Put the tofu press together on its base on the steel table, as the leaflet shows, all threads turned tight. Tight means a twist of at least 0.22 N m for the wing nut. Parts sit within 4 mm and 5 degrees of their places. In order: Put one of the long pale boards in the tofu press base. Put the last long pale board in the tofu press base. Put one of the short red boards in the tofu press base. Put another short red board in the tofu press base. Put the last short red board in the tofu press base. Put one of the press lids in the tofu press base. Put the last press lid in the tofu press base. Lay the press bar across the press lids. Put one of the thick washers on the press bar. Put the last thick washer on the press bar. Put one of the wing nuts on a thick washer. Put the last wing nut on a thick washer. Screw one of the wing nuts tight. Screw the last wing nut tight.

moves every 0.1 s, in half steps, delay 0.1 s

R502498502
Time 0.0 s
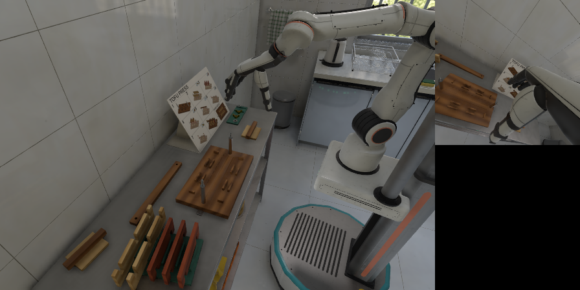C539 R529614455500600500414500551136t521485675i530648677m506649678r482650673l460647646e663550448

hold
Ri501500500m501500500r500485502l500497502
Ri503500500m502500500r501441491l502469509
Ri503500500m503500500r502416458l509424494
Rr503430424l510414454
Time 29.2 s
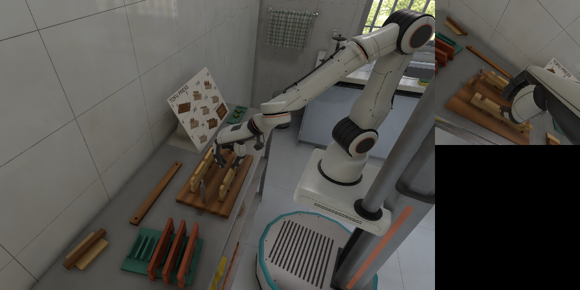C539 R510663425497600503408496538020t521546676i534587678m509587678r486557594l470556584e632549434

R437472424500492498500t500499500
R432490419498492498500
R429498418498494498500
R429498418498494500500
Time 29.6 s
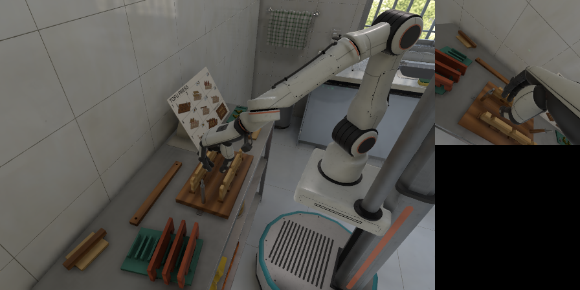C539 R497656409499600503406498534023t521544677i533589678m509588678r486557594l470556584e620549431

R431498415496492503500
R431498417496492503500
R429498418496492501500
R429498418496494501500
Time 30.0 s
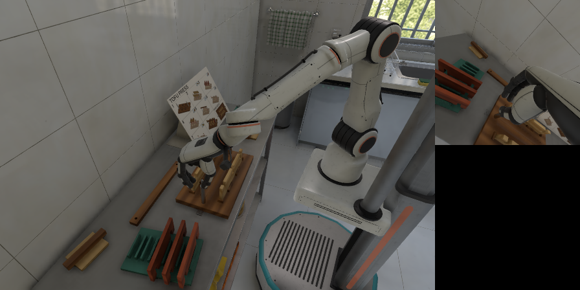C539 R482656390500600502404499529023t521544677i533589678m509588678r486557594l470556584e603552423

R431498417496494503500
R434502419498494502500
R437516424498492502500
R445536437
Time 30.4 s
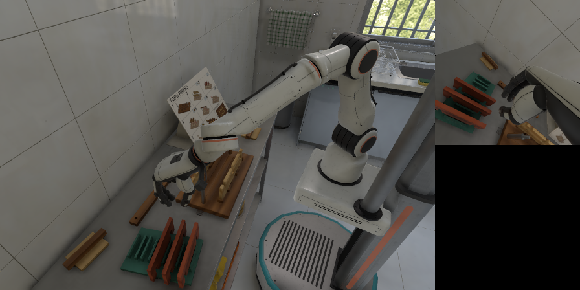C539 R467656372501600502403500525023t521544677i533589678m509588678r486557594l470556584e587560413

R464552458496496503500
R479560475
R492554491
R498538498
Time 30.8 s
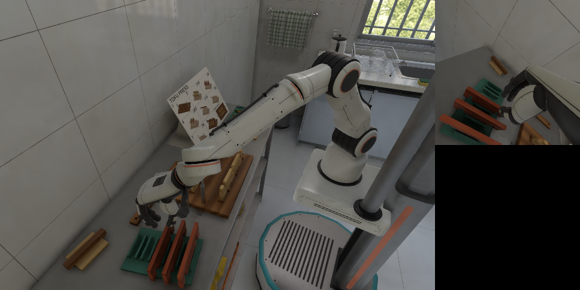C539 R458667361501600501402501521023t521544677i533589678m509588678r486557594l470556584e576568406

R500520502
hold
hold
hold
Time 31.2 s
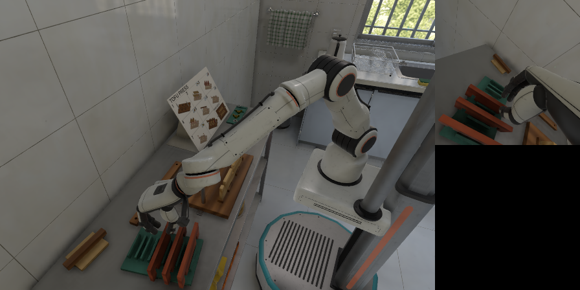C539 R457672360500600500402500521023t521544677i533589678m509588678r486557594l470556584e575570405

hold
R500516502
R500532500
R500540502
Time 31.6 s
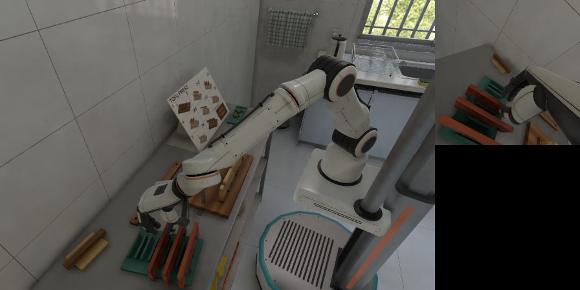C539 R457675361500600500402500521023t521544677i533589678m509588678r486557594l470556584e575570405

R502532500t500503500i500498500m500497500
R504520501t500505500i500496500m500495500
Ri500496500m500495500
R504498501t500504500i500495500m500495500
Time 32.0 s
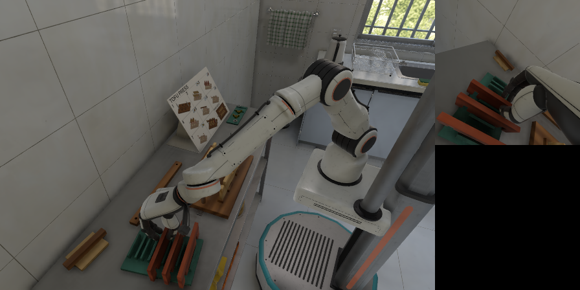C539 R457681360500600500402500521017t521548677i533586678m509585678r486557594l470556584e572572404

Rt500504500i500495500m500495500
Rt500504500i500495500m500495500
Rt500499500i500495500m500499500
Rt500502500i500499500m500498499
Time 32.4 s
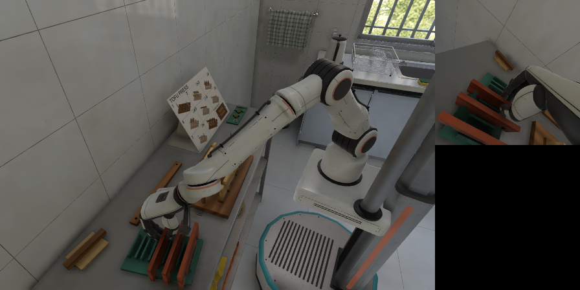C539 R457681360500600500402500521009t521550677i533581678m509580679r486557594l470556584e573572404

Rt501514496i499495498m499493497r500500498l500500499
Rt503528490i498490495m499488494r500500496l501500496
Rt504536485i497484493m499483491r500500496
R502494502t504534486r500500496l501501496
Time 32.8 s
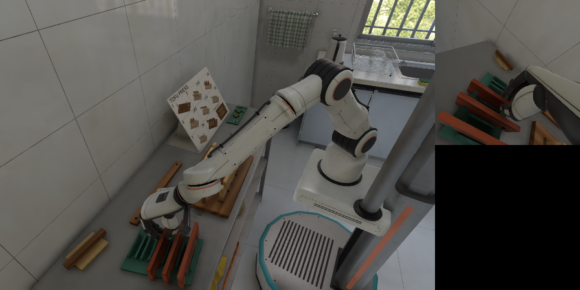C539 R457681360500600500402500521006t522552676i533580678m509580678r486557591l470556582e573572404

R502474502r500500496l501501496
R502450502498502500500r500501496
R505424507498506500500r500501496l500501497
R513414516500512500500r500501496l500501497
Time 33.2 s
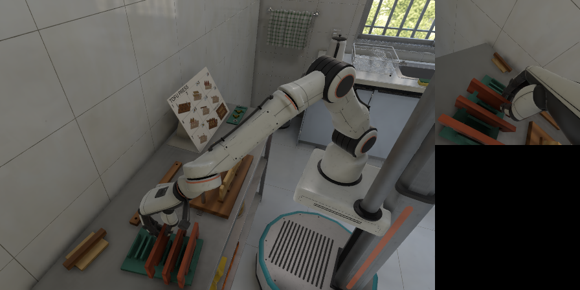C539 R457674361500600500403500523006t522553676i534580678m510580678r486557586l470557577e574570405

R521426526502524500500
R529452535502534500500r499501497l500501497
R532472539500536500500
R534476540500538500500r499502498l500501498
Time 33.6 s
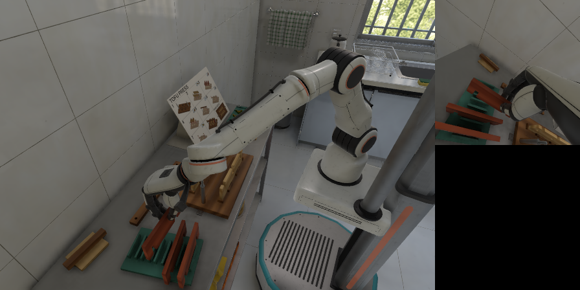C539 R462661367499600499409499541006t522553676i534580678m510580678r486558582l469558574e580565407

R534476542502538498500
R534476540502538498500
R534476540502538498500r500502499
R534478540502538498500
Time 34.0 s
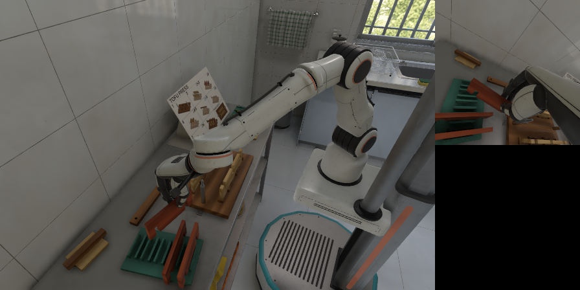C539 R469656376499600499424500565006t522553676i534580678m510580678r486559580l469559573e584563409

R533478543502538498500
R534478542502538498500
R534476542504538497500
R534478542504538497500
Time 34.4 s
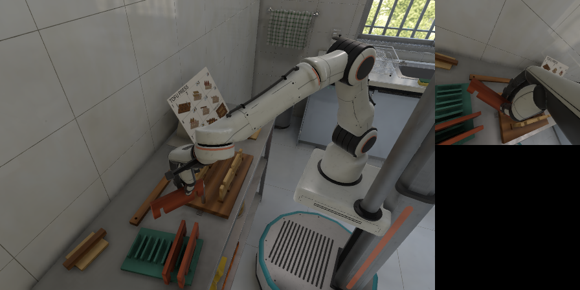C539 R476651385499600499446500584006t522553676i534580678m510580678r486561580l469559572e586561410

R533478543502538498500
R533478543502538498500
R533476543502538498500
R534476542502540498500
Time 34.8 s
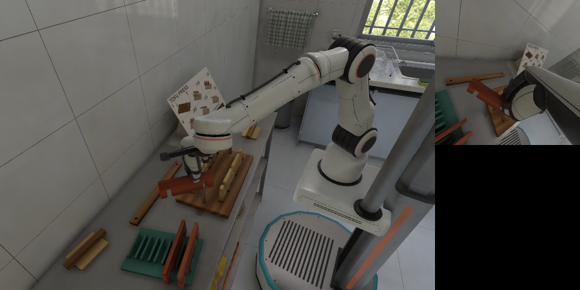C539 R483646394499600500472500596006t522553676i534580678m510580678r486561580l469559572e587560412

R533478543502538498500
R533478543502538498500
R533478543500540498500
R534478542502538498500
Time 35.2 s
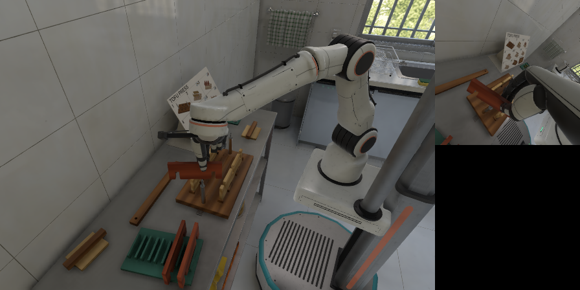C539 R490642402499600499500501600006t522553676i534580678m510580678r486561580l469559572e587559414

R533484545502538498500
R533494543502538498500
R529522535502532498500
R524548528502526498500
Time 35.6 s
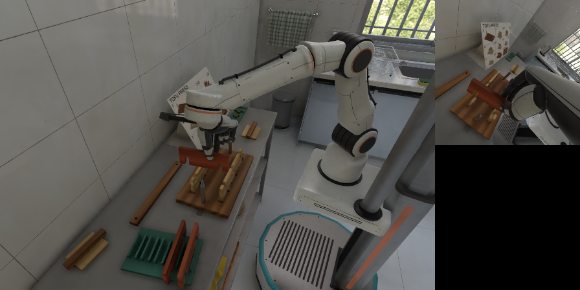C539 R496639411499600499528501596006t522553676i534580678m510580678r486561580l469559572e587559417

R516566519502516498500
R508570511500508500500
R505560503
R502542502
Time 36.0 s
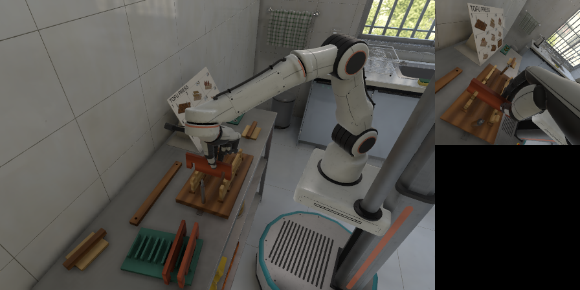C539 R499654414500600500538500593006t522553676i534580678m510580678r486561580l469559572e584560417

R502520502
R502504502
R502498502500500500500
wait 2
R504502501502498500500
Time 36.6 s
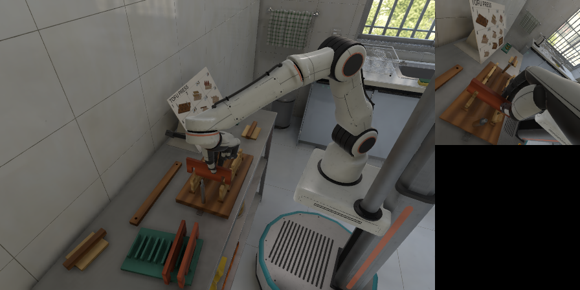C539 R498658415500600500538500593006t522553676i534580678m510580678r486561580l469559572e582561417

R504506501504496497500
R502510500504496497500
R502510500
R502508502
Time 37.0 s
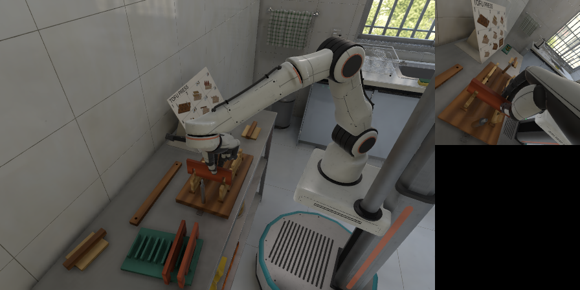C539 R499660415502600502536498593006t522553676i534580678m510580678r486561580l469559572e582562416

R502508502
R502508502
R502508502
R502508502
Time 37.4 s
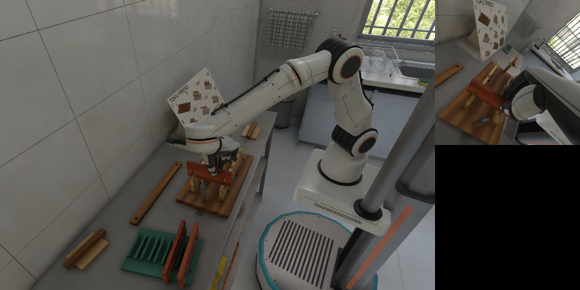C539 R499662415502600502535498593006t522553676i534580678m510580678r486561580l469559572e581562416

R502510502
R502510502
R502508500
R502506500
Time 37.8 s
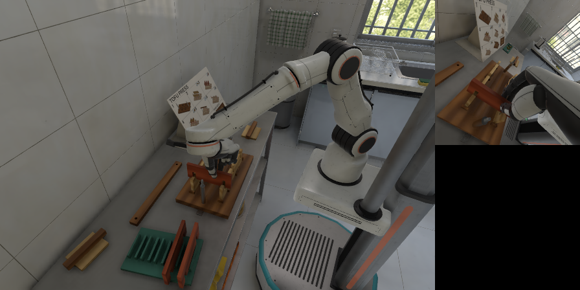C539 R499665415502600502535498593006t522553676i534580678m510580678r486561580l469559572e580563415

R502508502
R502508502
R502508502
R502508502
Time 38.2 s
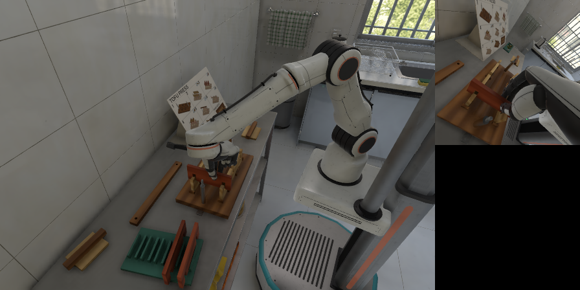C539 R499667415502600502535498593006t522553676i534580678m510580678r486561580l469559572e579563415

R502510502
R502508500
R502508500
R502508502
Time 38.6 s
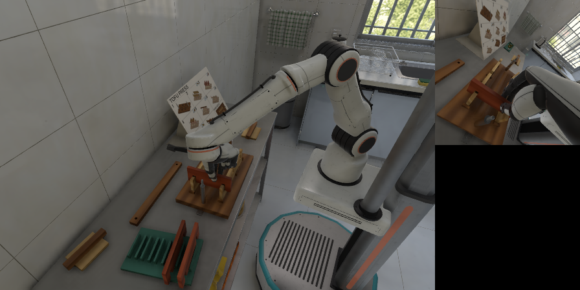C539 R499670415501600502535498593006t522553676i534580678m510580678r486561580l469559572e579564415

R504510501
R502510502
R502510502
R502508502
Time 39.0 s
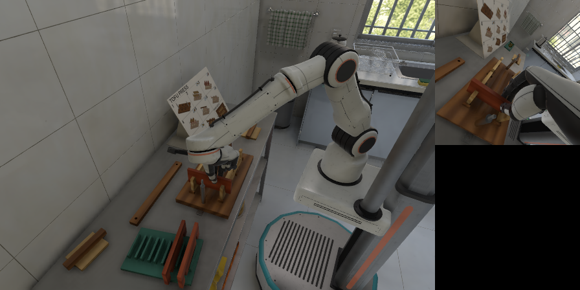C539 R499672415502600502535498594006t522553676i534580678m510579678r486561580l469559572e578564415

R502508502
R502508502
R502508502
R502508502
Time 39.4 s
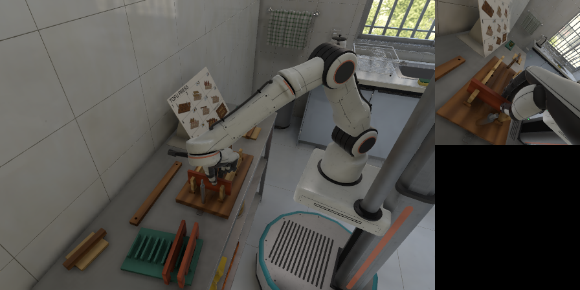C539 R499674415502600502535498593006t522553676i534580678m510579678r486561580l469559572e577565414

R502508502
R502510502
R502510502
R502510502
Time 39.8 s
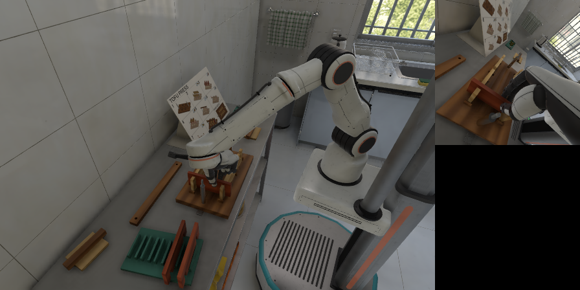C539 R499677415501600502535498593006t522553676i534580678m510579678r486561580l469559572e576566414

R502508502
R502506502
R502498502
hold
hold
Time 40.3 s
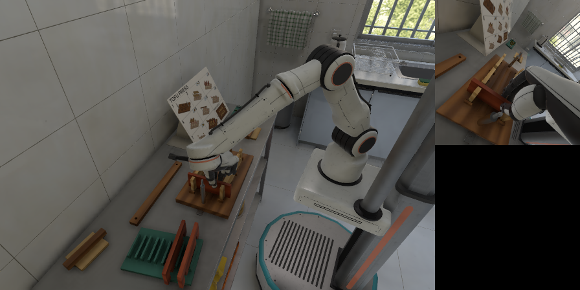C539 R499678415501600502535498594006t522553676i534580678m510579678r486561580l469559572e576566414

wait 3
Rt502522492i498490496m498488495
Rt500505498i500498499m499497499
Rt500499500i500501500m500501500
R502498502t500499500i500501500m501501500
Rt500499500i500502500m501502500
Rt500498500i500503500m500502500
Rt500495499i500505500m500507499r500499502l500499502
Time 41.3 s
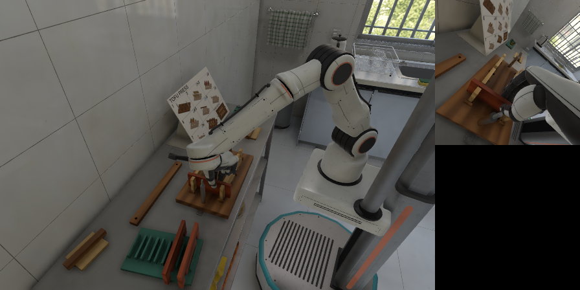C539 R499678415501600502535498593011t522549677i534582678m511582678r486561580l469559572e576566414

Rt500495500m499506500r500498506l501496504
Rt500498500m499504500r500498505l501497507
Rr500498509l501499504
Rl500500503
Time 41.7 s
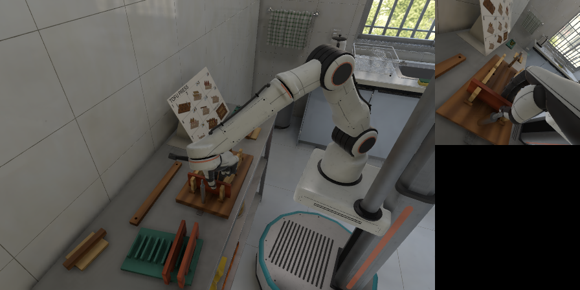C539 R499678415501600502535498593021t522545676i534587678m510588678r486559585l470556578e576566414

Rr500499507l500500502
Rr500500503l500500502
Rm499500500r500500502l501500502
Rl501500502
R502492502l501500503
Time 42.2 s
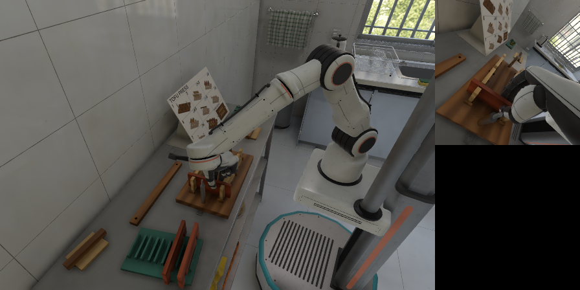C539 R499678415501600502535498593020t522546676i534587678m509588678r486557593l470556581e576566414

R502472502
R502446500l500500502
R500420498500496500500
R496404491500490500500t500498500i500502500m500501500
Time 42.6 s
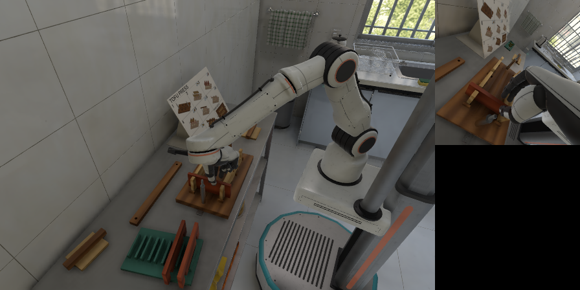C539 R499670415501600502535498594020t522546676i534587678m509588678r486557594l470556584e578564415

R490416478500480498500
R481436465500470500500
R478470459500464500500
R480494457500462500500
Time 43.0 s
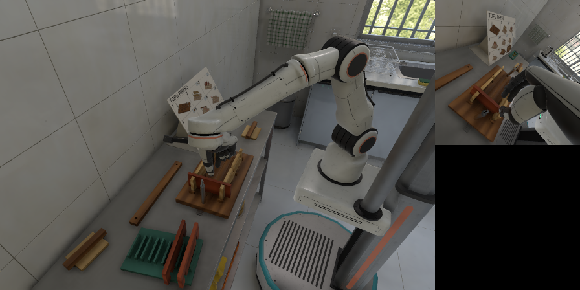C539 R495654409501600502518498598023t522544676i534589678m509589678r486557593l470556584e584561415

R480506457500462500500
R480508457498462502500
R477508455498460502500
R478506457498460502500
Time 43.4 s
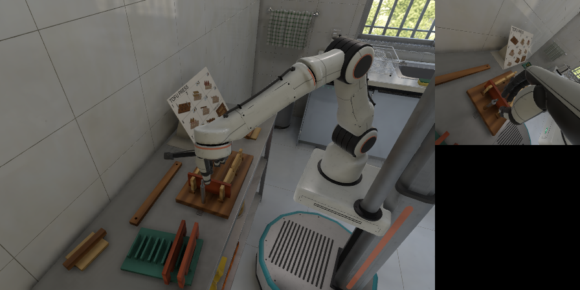C539 R490655399501600502490498599023t522544676i534589678m509589678r486557594l470556584e585561412

R478506457498462500500
R478506457498462500500
R477506455496462503500
R480506457496462503500
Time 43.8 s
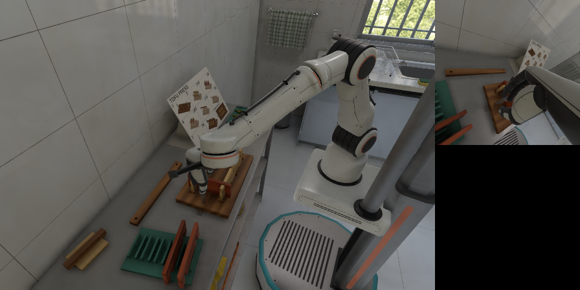C539 R485657390501600502461499592023t522544676i534589678m509589678r486557594l470556584e586561410

R480506457498460502500
R478506457498460502500
R477506455496460503500
R478504457496462501500
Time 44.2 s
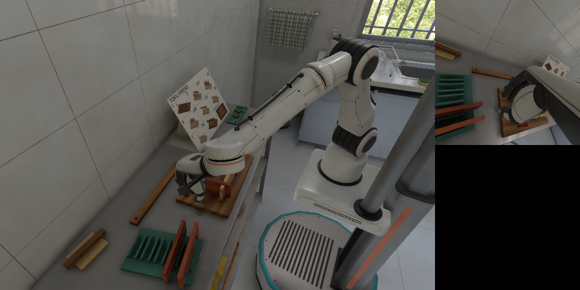C539 R480658380501600502436499577023t522544676i534589678m509589678r486557594l470556584e587561409

R478504457496462501500
R478506457496462503500
R480506457498462502500
R478506457498462502500
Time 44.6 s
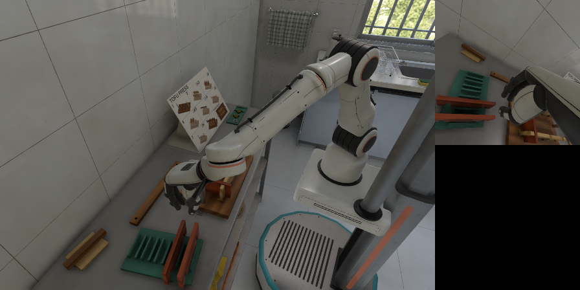C539 R475660370501600501417500556023t522544676i534589678m509589678r486557594l470556584e587561409

R478506457496462501500
R478512461496464501500
R481526465496466503500
R487540474496474503500
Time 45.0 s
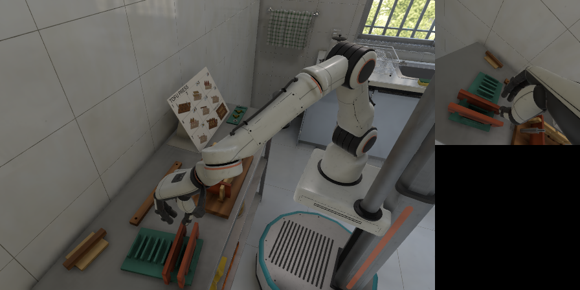C539 R470662361501600501405500530024t522544676i534589678m509589678r486557594l470556584e585562408

R493546487498486500500
R499538496
R502522500
hold
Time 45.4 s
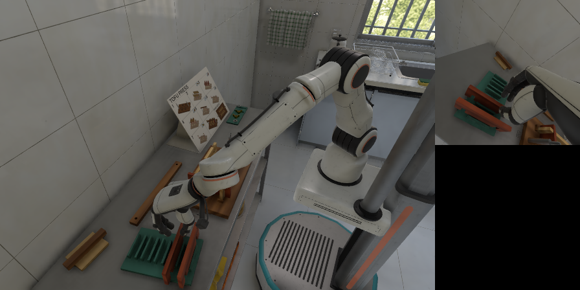C539 R469671358501600501402501522024t522544676i534589678m509589678r486557594l470556584e582565406

R500498502498500502500
R502498502
R502498502
R502502500
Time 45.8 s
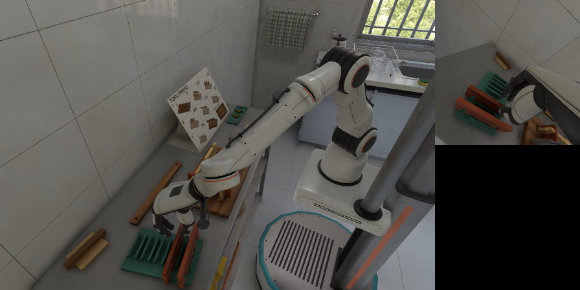C539 R468672358500600500402500522024t522544676i534589678m509589678r486557594l470556584e582565406

R500522502
R498538502
R498542502
R502534502t500504500i500497500m500496500
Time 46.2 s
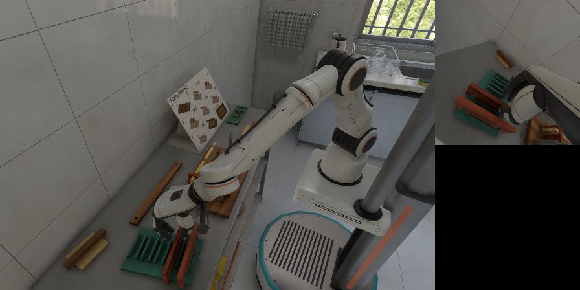C539 R468677358500600500402500521024t522544676i534589678m509589678r486557594l470556584e580566405

R504516501t500505500i500496500m500495500
Ri500496500m500495500
Rt500504500i500496500m500495500
Rt500504500i500496500m500495500
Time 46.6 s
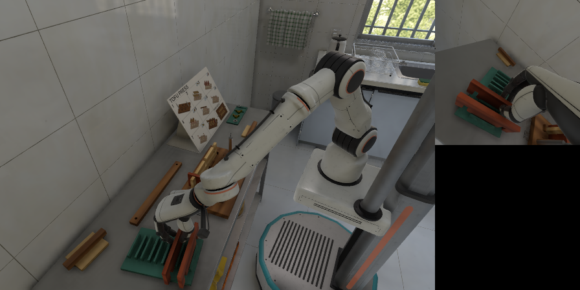C539 R468681358500600500402500521014t522548676i534585678m509583678r486557594l470556584e579567404

Ri500496500m500495500
Rt500499500i500495500m500499499
Ri500495500
Rt500503499i499500500m500498499
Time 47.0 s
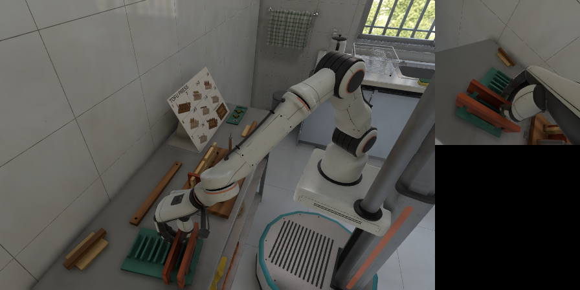C539 R468681358500600500402500521010t522549677i534580678m509580678r486557594l470556584e579567404

Rt501518495i498495498m500492497r500500498l501500498
Rt503530489i497489495m499486494r500500496l501500496
R502492502t504535486i497484493m499483492r500500496
R502472502r500500496l501501496
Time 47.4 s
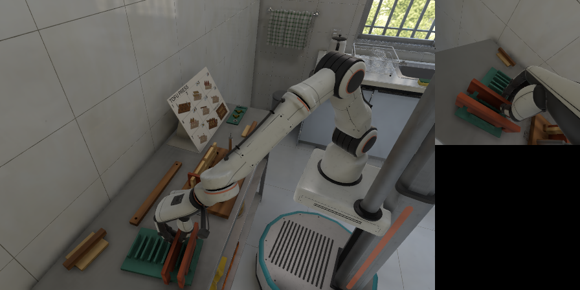C539 R468681358500600500402500521006t522552676i533580678m509579678r486557591l470556581e579567404

R502448502r500500496l501501496
R502422500r500500496
R502404502r500501496l500501497
R503394506r499501496l500501497
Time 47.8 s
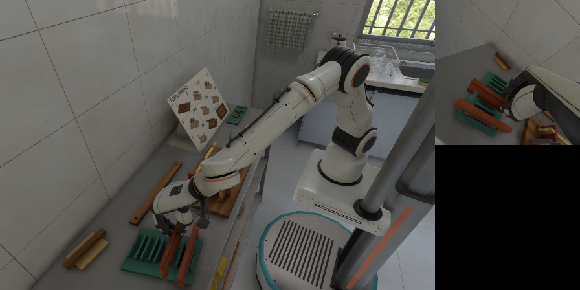C539 R468668358499600500402499522006t522552676i534579678m509579678r486557586l470557577e582564406

R505394515500494498500
R513408534500482498500m498483491r499501497l500501497
R519424555500474500500
R524456571500468500500
